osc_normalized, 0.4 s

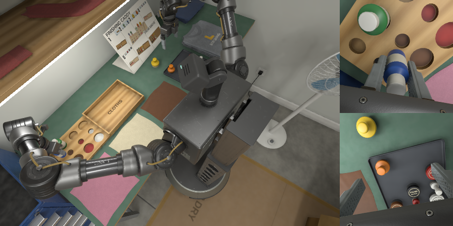R 515 -290 197, 0 0 -100, 10 -100 0, 110. L 515 563 96, 0 -1 -100, -82 -58 1, 33. Base. Camera -78 352 958, 32 -32 -89, -75 -65 -4

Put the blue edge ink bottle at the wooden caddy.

[0.000, 0.000, 0.000, 0.000, 0.000, 0.000, -1.00, 0.269, 0.266, -0.030, -0.004, 0.010, 0.089, 0.51, 0.000, 0.000, 0.000]
